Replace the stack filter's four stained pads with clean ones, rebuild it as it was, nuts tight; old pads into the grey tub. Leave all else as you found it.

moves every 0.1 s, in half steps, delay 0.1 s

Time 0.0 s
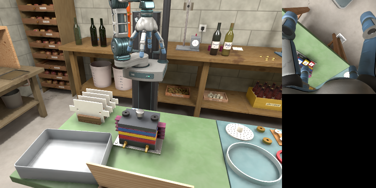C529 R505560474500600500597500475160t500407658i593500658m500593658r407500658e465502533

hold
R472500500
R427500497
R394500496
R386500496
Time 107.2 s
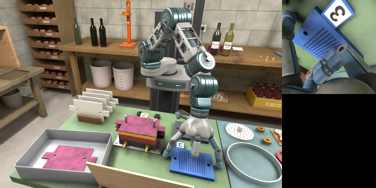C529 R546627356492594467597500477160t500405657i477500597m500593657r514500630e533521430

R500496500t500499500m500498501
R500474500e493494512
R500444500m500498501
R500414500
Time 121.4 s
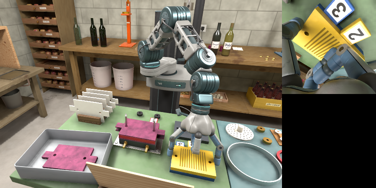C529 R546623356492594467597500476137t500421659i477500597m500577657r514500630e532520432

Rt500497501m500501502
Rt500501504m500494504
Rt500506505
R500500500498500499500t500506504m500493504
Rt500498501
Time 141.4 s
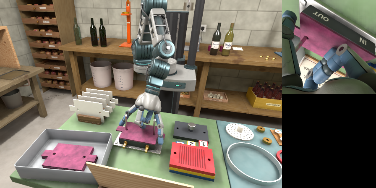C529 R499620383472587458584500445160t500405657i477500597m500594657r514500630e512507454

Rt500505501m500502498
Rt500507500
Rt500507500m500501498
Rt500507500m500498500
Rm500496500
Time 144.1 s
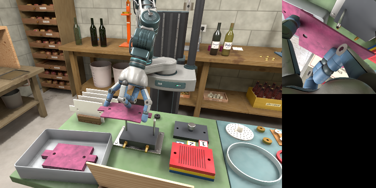C529 R480591375476587458587500450146t500415658i477500597m500580657r514500630e500502465

R394510456501492498500
R394512456501492498500
R395514457501494498500
R398520457500494500500e442550457
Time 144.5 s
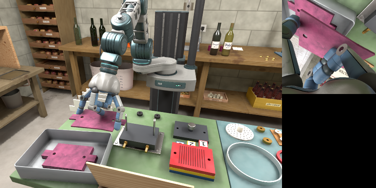C529 R457594366479589459589500454146t500415658i477500597m500580657r514500630e489509455

R404534459500494500500
R423562470500494500500
R450588476
R477604486
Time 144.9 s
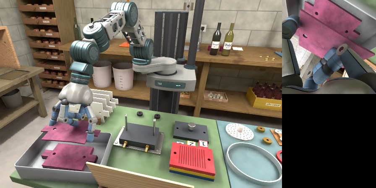C529 R439604359482590459591500458146t500415658i477500597m500580657r514500630e478521446

R493604496
R503576500
R504542501
R504516501
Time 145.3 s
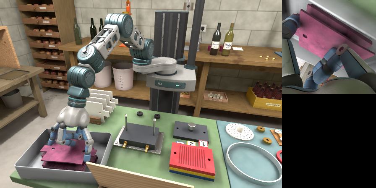C529 R437622358481589459591500459146t500415658i477500597m500580657r514500630e476528441

hold
hold
hold
Rt500497501m500500502
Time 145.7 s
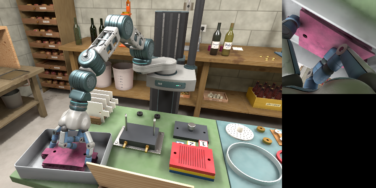C529 R437623358481589459591500458146t500415658i477500597m500580657r514500630e476528441

Rt500502504m500495503
Rt500508505m500494504
Rt500506504
Rt500498501m500495503
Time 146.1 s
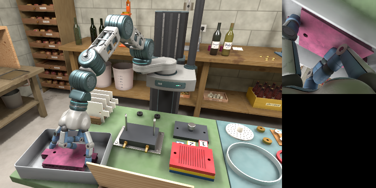C529 R437623358481589459591500458148t500415661i477500597m500582660r514500630e476528441

Rt500489497m500498502
Rt500484493m500503500
Rt500493495m500515495
Rt500497498m500512496
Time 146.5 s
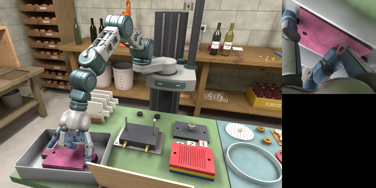C529 R437623358481589459591500458160t500401656i477500597m500584660r514500630e476528441

Rt500506501
Rm500502499
Rt500504501
R500492500
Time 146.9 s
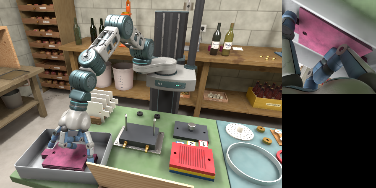C529 R437623358481589459591500458160t500406657i477500597m500592657r514500630e476528441

R500460500
R500422500
R500396500
R499390504
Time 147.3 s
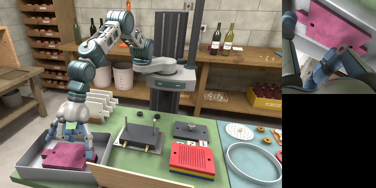C529 R437612358481589458591500458160t500406657i477500597m500592657r514500630e477524443

R502394523497498500500
R506406546493496502500
R507434579489494504500
R511466600486494507500e511446615
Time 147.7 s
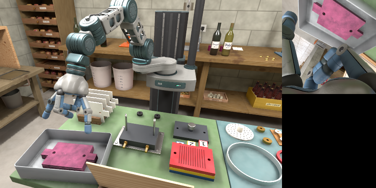C529 R438589367480586454592500461160t500406657i477500597m500592657r514500630e481510459

R513486612485494506500
R513494615485492506500
R512498614483492504500
R512500614483492504500
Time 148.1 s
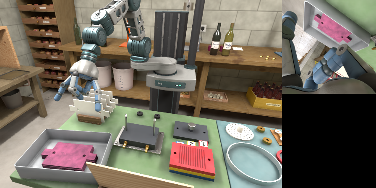C529 R441587391479579442594500465160t500406657i477500597m500592657r514500630e484501485

R513500615483492504500
R513500615483492504500
R512498614483492504500
R512498614483492504500
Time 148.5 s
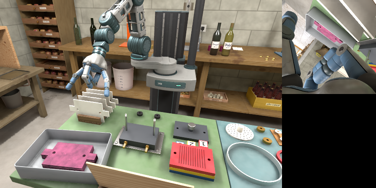C529 R444586416479570431596500471160t500406657i477500597m500592657r514500630e489497508

R512500614483492504500e517498595
R511504608485492503500e511504587
R508528590487494503500e491512555
R507550560490496502500e471520523
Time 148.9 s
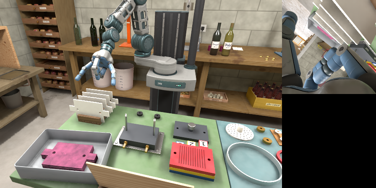C529 R446588438480560423597501475160t500406657i477500597m500592657r514500630e491498525

R503542531
R501516511498498499500
hold
hold
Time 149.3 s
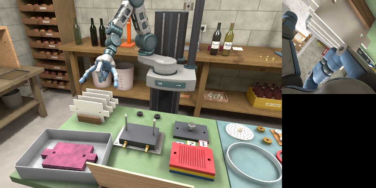C529 R447593442481559421597500476160t500406657i477500597m500592657r514500630e488500525

R497536500e476520488
R496568502
R497574503
R497558500
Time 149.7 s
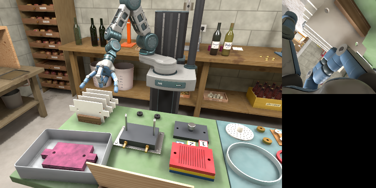C529 R446604442481559421597500477160t500406657i477500597m500592657r514500630e480505521

R500534500
hold
hold
hold
Rt500504500m500498499
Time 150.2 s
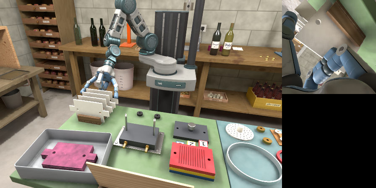C529 R446608442481559421597500476160t500407657i477500597m500591657r514500630e476508519

Rt500507500
Rt500507500m500497500
Rt500510500m500494500
Rt500510500m500494501
Rm500494501
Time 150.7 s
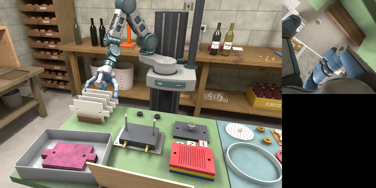C529 R446608442481559421597500476150t500418657i477500597m500586657r514500630e476508519

Rm500493500
Rm500494500
Rt500501500m500494500
Rt500503501m500492500
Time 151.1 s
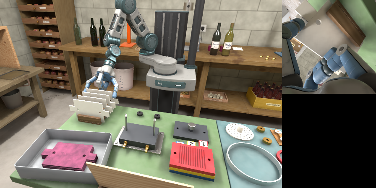C529 R446608442481559421597500476140t500422657i477500597m500581657r514500630e476508519

Rt500504501m500490501
Rt500506501m500488501
R500498500t500508501m500486501
R500486500t500509502m500485502
R501468498
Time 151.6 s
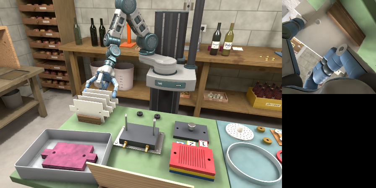C529 R446608442481559421597500476138t500422657i477500597m500578657r514500630e477507519

R501440498
R503418500500502497500
R509410492499510486500
R518416481497520472500
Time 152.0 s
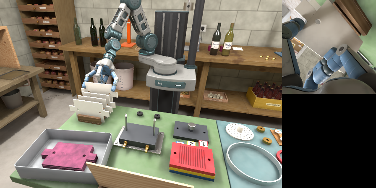C529 R447594442481559421597498475137t500422658i477500597m500578657r514500630e489499526

R534438466494536454500
R548460454491550435500
R553472448490556427500
R553476448490558427500
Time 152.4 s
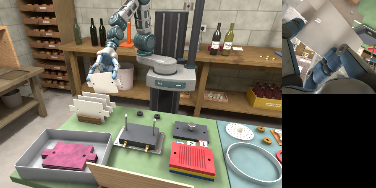C529 R455582434481562424578462450137t500422658i477500597m500578657r514500630e499496529

R553480448492560428500
R553482448492562428500
R553486448491562430500
R556492448492562431500e496504473
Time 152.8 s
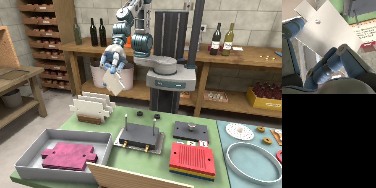C529 R466578423482567428520431431137t500422658i477500597m500578657r514500630e499496527

R558496446494564432500
R558500449492566434500
R557504444491566435500
R556510445492568434500
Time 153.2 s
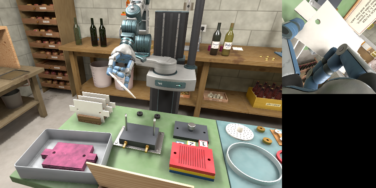C529 R478578412483572432453434442137t500422658i477500597m500578657r514500630e498497517

R558514446492568434500
R559520445493568437500
R559524445493570440500
R558528446495570441500
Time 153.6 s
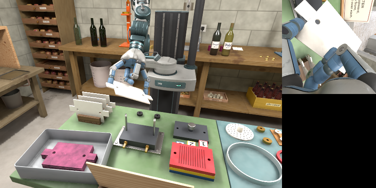C529 R489581402485575436411461475137t500422658i477500597m500578657r514500630e498498507

R551542454495560449500
R538556464495546462500
R522556479497526479500
R508544494499510492500
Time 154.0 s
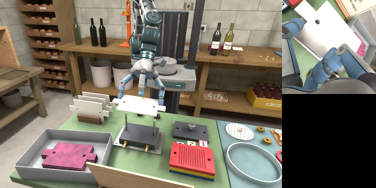C529 R500591391486579440402498521137t500422658i477500597m500578657r514500630e502502489

R499524502
hold
hold
hold
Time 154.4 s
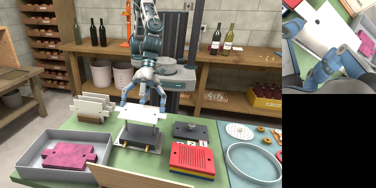C529 R501596391486579440403500523137t500422658i477500597m500578657r514500630e503503488

R500506500
R500514500
R500518500
R500518500
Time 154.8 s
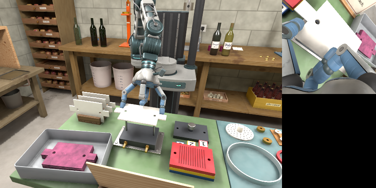C529 R501598391486579440403500523137t500422658i477500597m500578657r514500630e503503487

R500520500
R500520500
R500512503
hold
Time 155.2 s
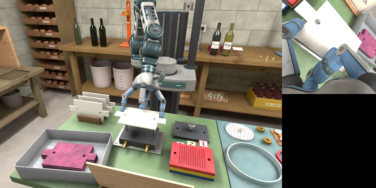C529 R501602391486579440403500523137t500422658i477500597m500578657r514500630e503505485

R500500500
hold
R500502500
R500512500
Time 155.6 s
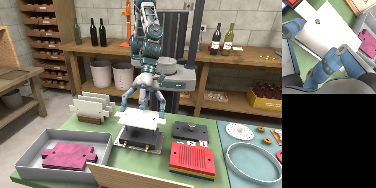C529 R500602391486579440403500523137t500422658i477500597m500578657r514500630e503505485

R501528498
R501546498
R501556498e509526471
R500556500e508526475
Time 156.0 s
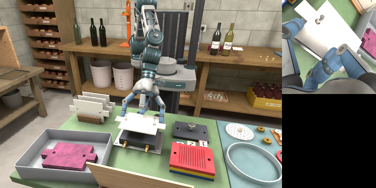C529 R501611391486579440403500523137t500422658i477500597m500578657r514500630e504508479

R499548502
R500534500
R500522500
R502510501
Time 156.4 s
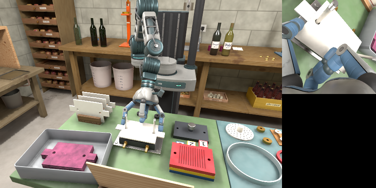C529 R501619391486579440403500523137t500422658i477500597m500578657r514500630e505512475

hold
R500500500
hold
Rt500495501m500501502
Rt500502504m500496503
Rt500509506m500494504
